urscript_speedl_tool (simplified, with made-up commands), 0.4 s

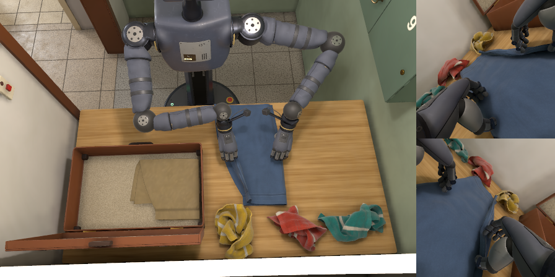R 73 1367 458, 0 100 0, 24 0 -97, 49, tips 15 15 124, 21 79 125, 4 80 125, -12 80 122, -27 82 109. L 270 1367 461, 0 100 0, 27 0 96, 50, tips 15 -14 124, 21 -79 125, 4 -79 125, -13 -80 122, -28 -82 109. Base. Camera 1402, -2 94 35, 100 2 0

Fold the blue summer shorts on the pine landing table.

right: speedl(in_tool([0.002, 0.000, 0.028, 0.00, 0.00, 0.00]), a=5)
right: rq_move(123)
right: set_thumb([0.000, 0.000, 0.000])
right: set_index([0.000, 0.000, 0.000])
right: set_middle([0.000, 0.000, 0.000])
right: set_ring([0.000, 0.000, 0.000])
right: set_little([0.000, 0.000, 0.000])
left: speedl(in_tool([-0.002, 0.000, 0.026, 0.00, 0.00, -0.10]), a=5)
left: rq_move(122)
left: set_thumb([0.000, 0.000, 0.000])
left: set_index([0.000, 0.000, 0.000])
left: set_middle([0.000, 0.000, 0.000])
left: set_ring([0.000, 0.000, 0.000])
left: set_little([0.000, 0.000, 0.000])
set_base([0.000, 0.000, 0.000])
